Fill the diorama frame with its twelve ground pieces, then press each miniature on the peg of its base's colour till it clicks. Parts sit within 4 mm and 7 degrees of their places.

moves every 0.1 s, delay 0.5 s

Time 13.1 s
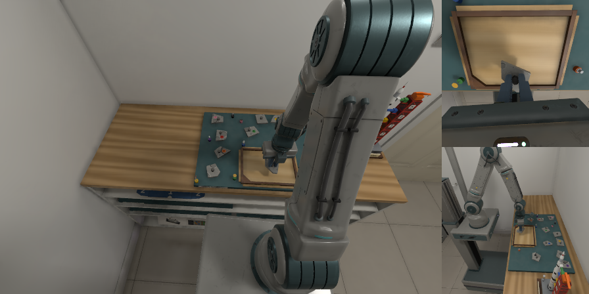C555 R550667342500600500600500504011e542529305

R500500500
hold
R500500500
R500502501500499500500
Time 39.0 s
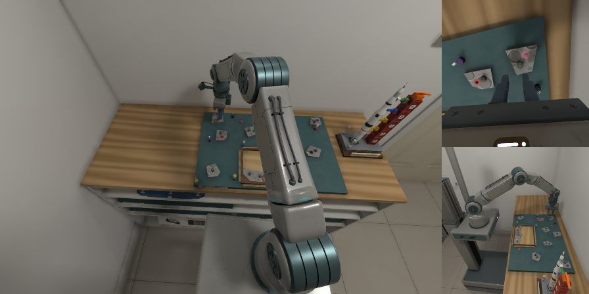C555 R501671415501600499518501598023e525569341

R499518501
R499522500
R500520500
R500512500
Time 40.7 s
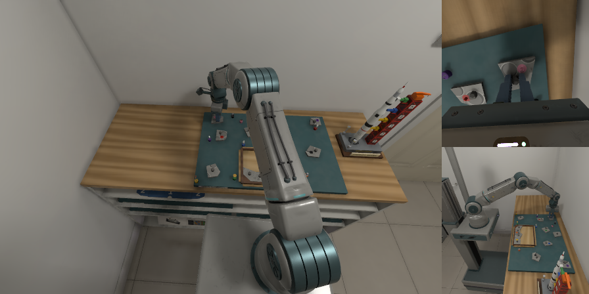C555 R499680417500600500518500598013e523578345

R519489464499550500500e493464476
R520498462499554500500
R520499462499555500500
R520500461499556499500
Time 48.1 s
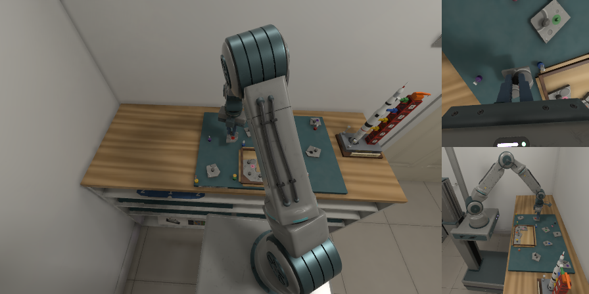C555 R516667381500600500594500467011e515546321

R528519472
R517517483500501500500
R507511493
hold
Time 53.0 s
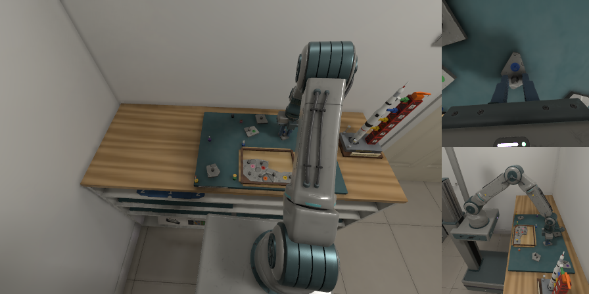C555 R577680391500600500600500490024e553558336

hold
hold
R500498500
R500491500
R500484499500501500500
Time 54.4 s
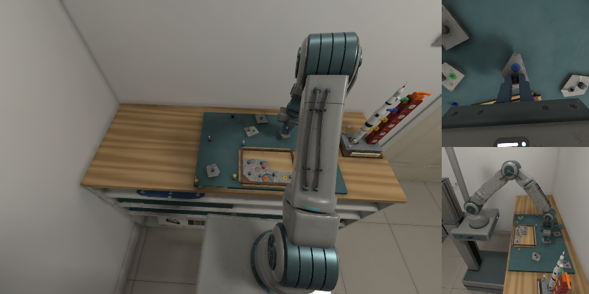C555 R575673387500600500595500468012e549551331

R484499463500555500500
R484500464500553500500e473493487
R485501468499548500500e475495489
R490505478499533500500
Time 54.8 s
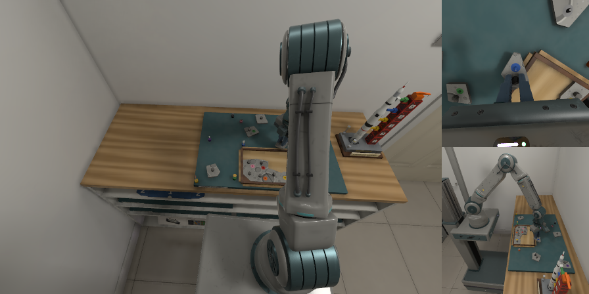C555 R568673372500600500545500411012e538545326

R496508489499517500500
R499506496500507500500
hold
hold
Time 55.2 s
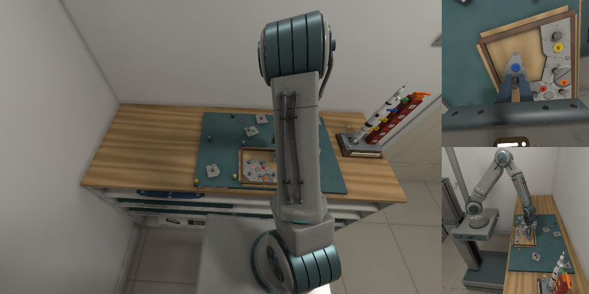C555 R561673356500600501468501405012e528541320

R500500500
hold
hold
hold
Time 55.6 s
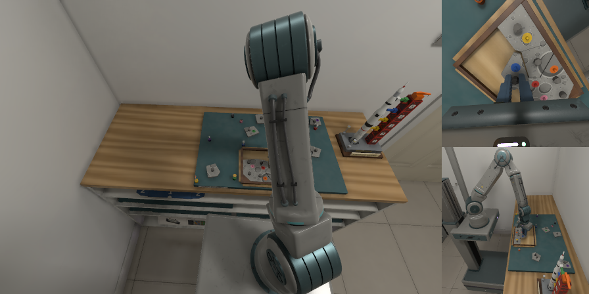C555 R558675350500600500439500421012e524541319

R499500501
hold
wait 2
R501502499
R501504499
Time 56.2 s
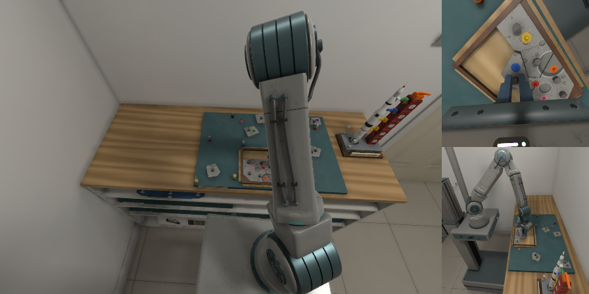C555 R558675350500600500438500421012e525541319

R501506499
R501508499
R500508499
R499507499
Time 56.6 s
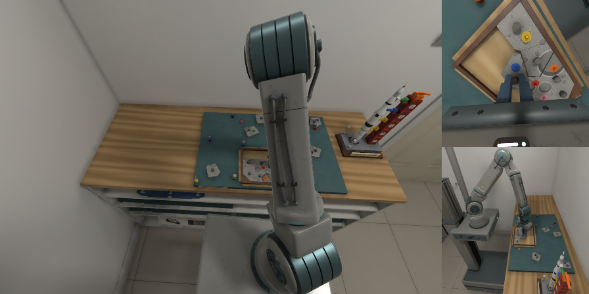C555 R558675350500600500439500421012e524541319

hold
hold
hold
R500501500500500500512
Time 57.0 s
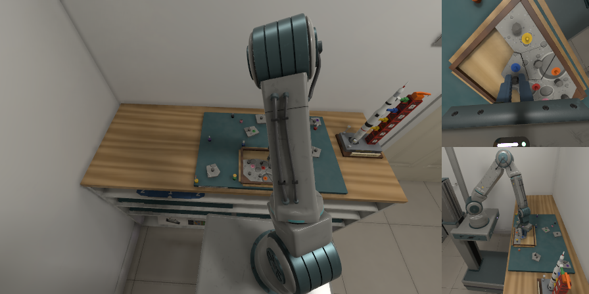C555 R558678350500600500439500421012e526543321

hold
hold
hold
R500494500
R500485500
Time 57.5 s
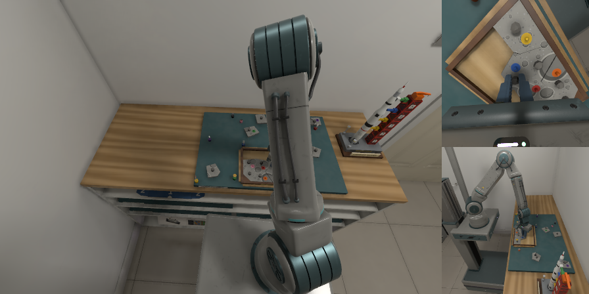C555 R558679350500600500439500421012e526543322

R507480502500494500500
R519481507500483500500
R536487514500470500500
R552494521500456500500
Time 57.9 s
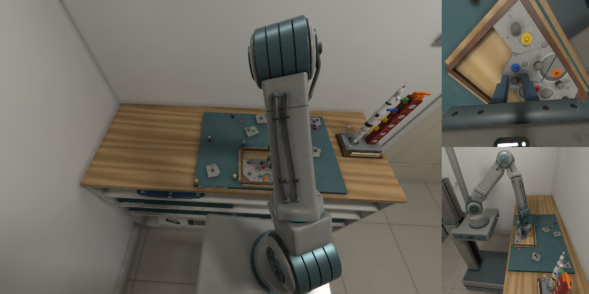C555 R558679349500600500439500421024e526543322

R561499524500448500500
R565501525500445500500
R564501524500445500500
R563500524501445500500
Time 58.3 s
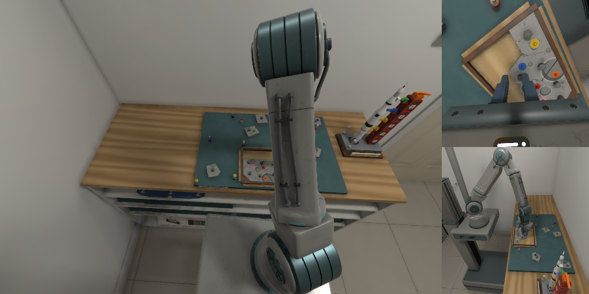C555 R563672352500600500452500412024e527540319

R553500520501454500500
R536500514500469500500
R518499508500483500500
R506500503500493500500
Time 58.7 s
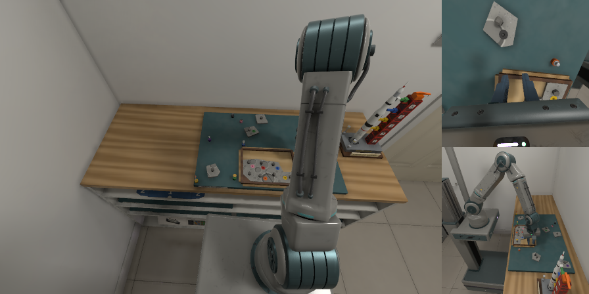C555 R589671361500600500525500403024e546543324

hold
R499500500
hold
R500504500
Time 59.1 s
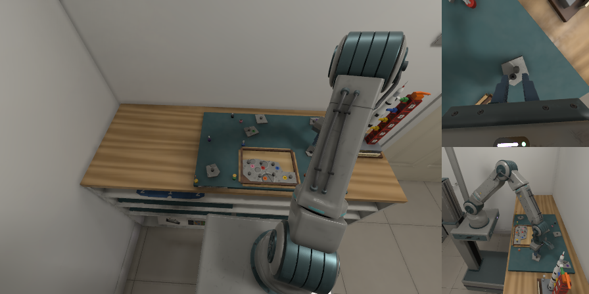C555 R608671369500600499574500433024e564549326

R501513500
R501520500
R500522499
R500517500
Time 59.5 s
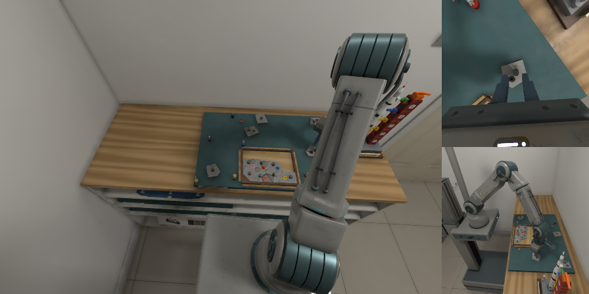C555 R609671369500600500576500435024e566549326

hold
hold
hold
R500500499
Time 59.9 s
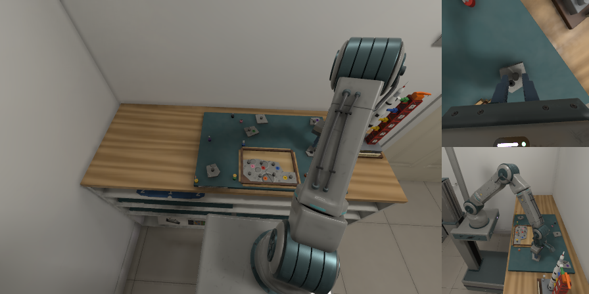C555 R609677369500600499576500435024e567552328

R500500500500500500476
R500500500
hold
hold
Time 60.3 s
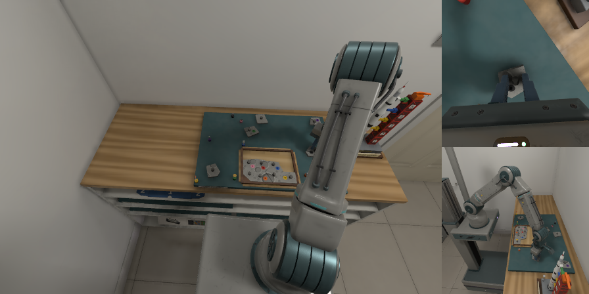C555 R609680369500600500576500435024e569555330

R500495500
R500487500e493492496
R498481499501502500500e490488494
R494482496500505500500e489487493
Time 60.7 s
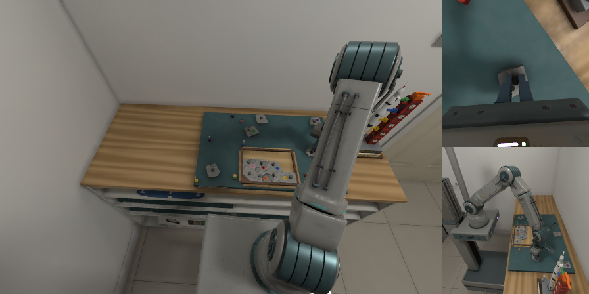C555 R609680369500600500576500435011e569555329

R483488488500516500500
R466495478500533500500
R452499469499546500500
R445500465499552500500
R447500466499551500500
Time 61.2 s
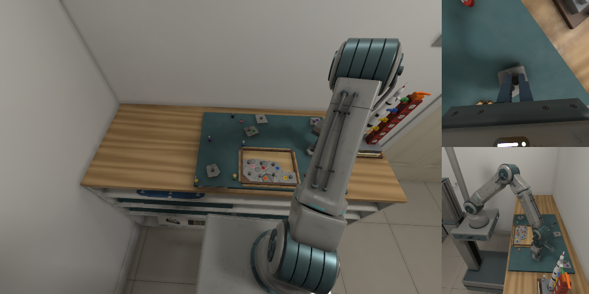C555 R609676369500600500575500434011e566552328

R451499468499547500500
R464502476499535500500
R481507487500519500500
R494508496500507500500
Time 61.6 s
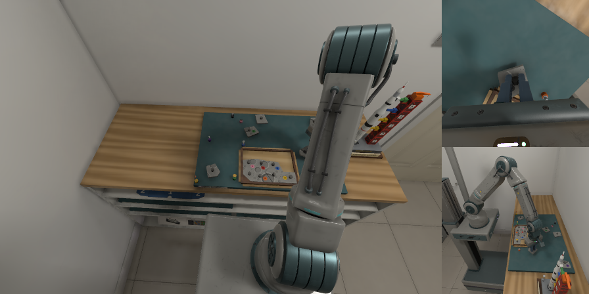C555 R596673361500600500541500409011e556545325

R499504499
hold
hold
hold
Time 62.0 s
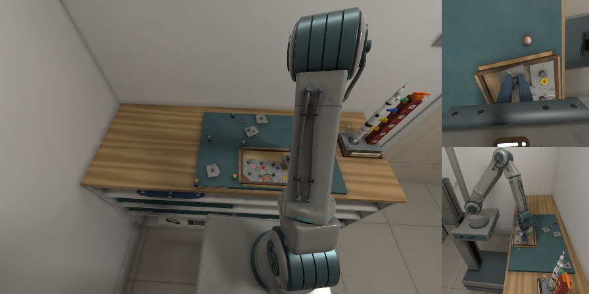C555 R576673348500600500477500403011e540539320

hold
R500502500
R500504500
R500507501
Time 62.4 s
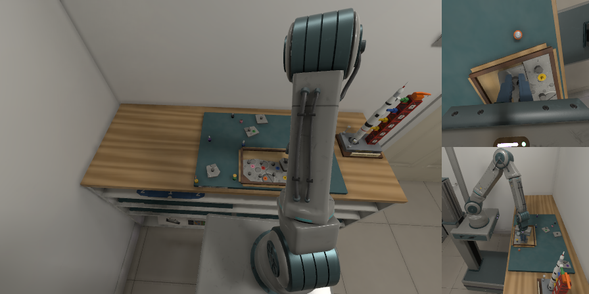C555 R574675347500600500471500404011e540540321

R500508500
R501508499
R501506498
R500504499
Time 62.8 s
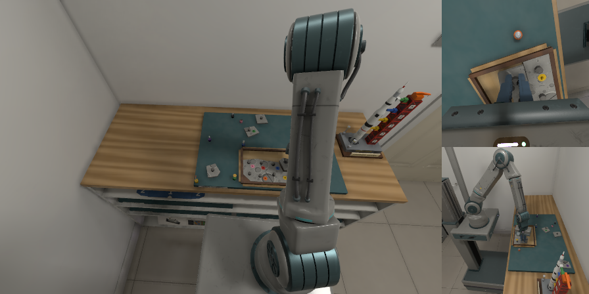C555 R574676347500600500471500404011e540540321

hold
R500501500
hold
R500501500500501500513
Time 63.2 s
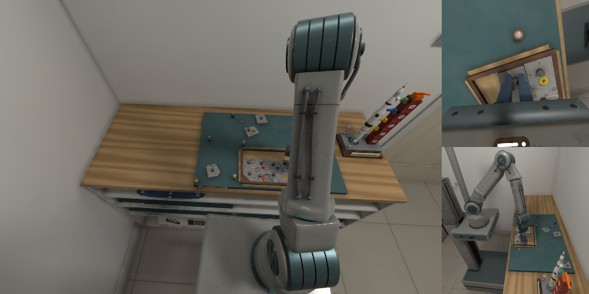C555 R574679347500600500471500404011e542542323

hold
R500501500500500500500
hold
R500498500
R500491500
R500484501500499500500
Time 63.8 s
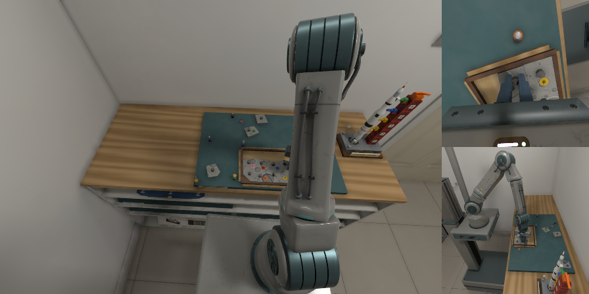C555 R575679347500600500471500404019e542542323

R497480510500493500500
R494482522500485500500
R489489539500473500500
R485497552500463500500
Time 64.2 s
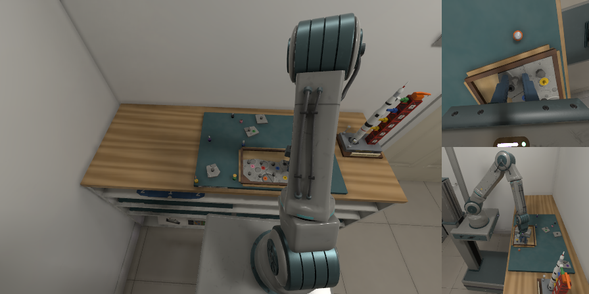C555 R574679346500600500471500404024e542542323

R482501560500458500500e493518519
R481501561500457501500e495521521
R481500561500457501500e499522521
R483500561501457500500
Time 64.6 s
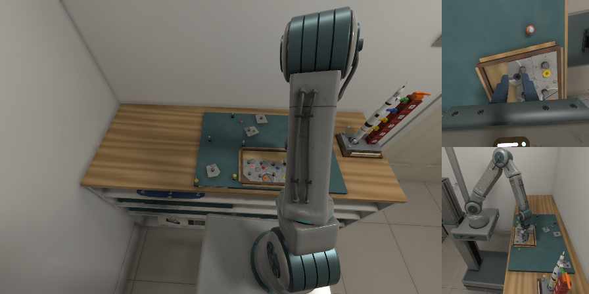C555 R573671353500600500486500401024e538539320

R483500562501457500500
R482500561501457500500
R482500560501458501500
R483500556501461501500
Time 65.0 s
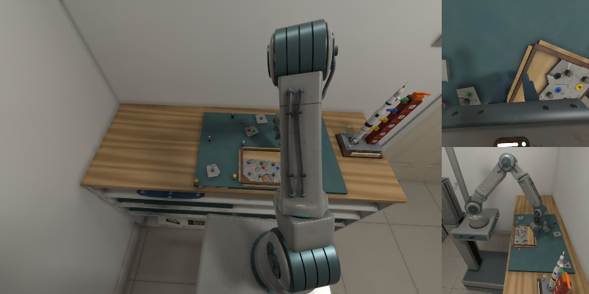C555 R565671378500600500545500411024e535546327

R489500541501472500500
R493500525501483500500
R497499511501492500500
hold
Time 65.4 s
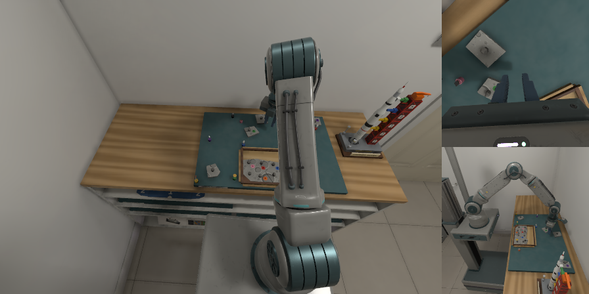C555 R558671403500600500589500455024e537557336

hold
hold
hold
R500509500
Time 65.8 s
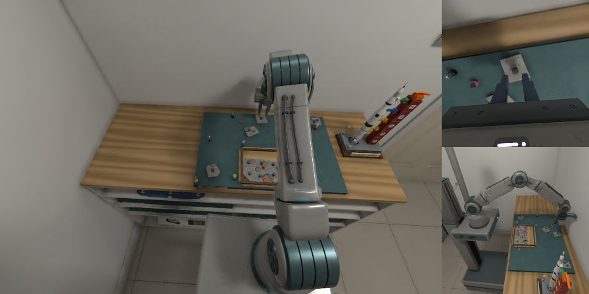C555 R554671419500600500600500490024e540569343

R500518500
R500522500
R500520500
R500512500
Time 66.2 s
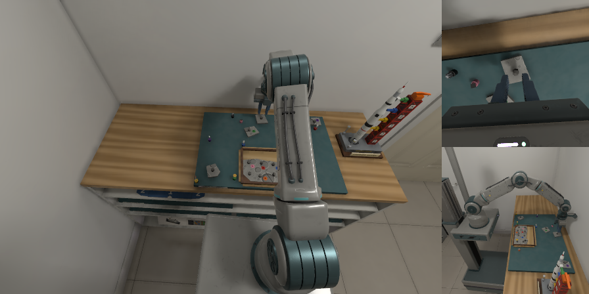C555 R554671419500600500600500491024e540569343

R500505500
hold
hold
R500500500500500500476
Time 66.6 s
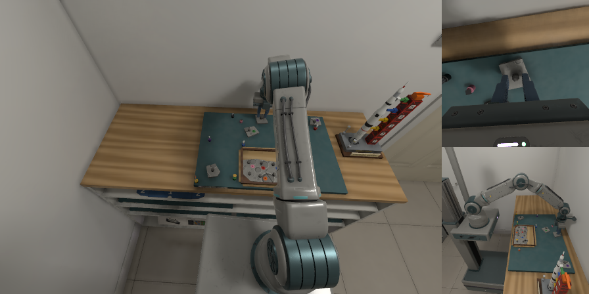C555 R554678419500600500600500491024e540573345

hold
hold
hold
R500495499
R500486499500501500500
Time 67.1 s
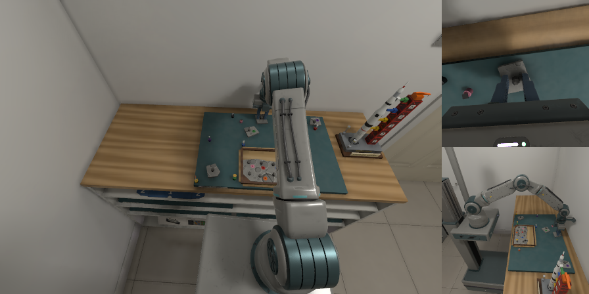C555 R554680419500600500600500491024e540575346

R497475490500509500500
R491467475499522500500
R485470458499536500500
R480483445500548500500
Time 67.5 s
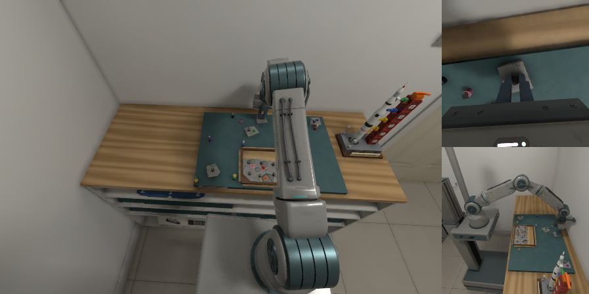C555 R554680419500600500600500491012e540575346

R478495438499555500500e464464467
R478499436499556500500e463470467
R478500436499556499500
R479500436499556499500
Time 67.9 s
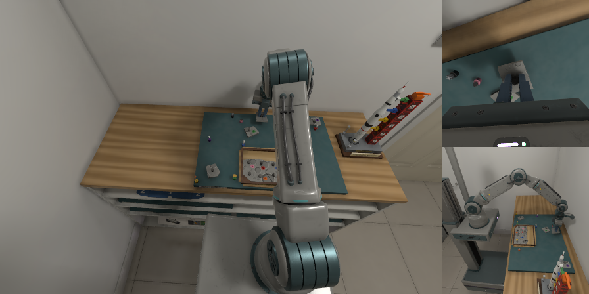C555 R551669412500600500595500469012e537566341

R481503444499550500500
R485509457499538500500
R491516474499524500500
R496521489
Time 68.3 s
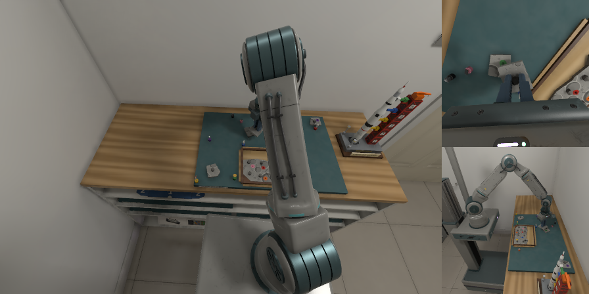C555 R542667386500600501546501411012e524549327

R500518497500503500500
R501509500500500500500
hold
hold
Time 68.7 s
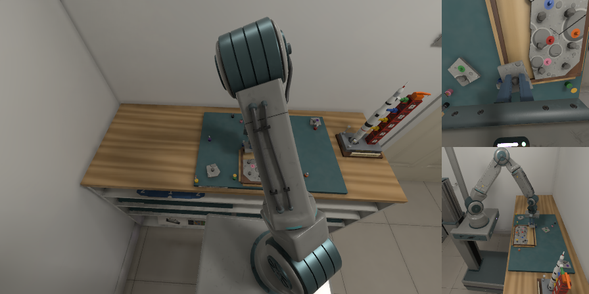C555 R535670365500600500483500401012e513542316

hold
R501501499500499500500
R501503498500498500500
R501506499
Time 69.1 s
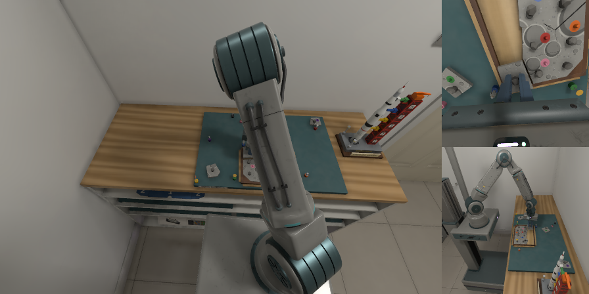C555 R534675364500600500478500402012e512545318

R501509500
R499509500
R498507500
hold
hold
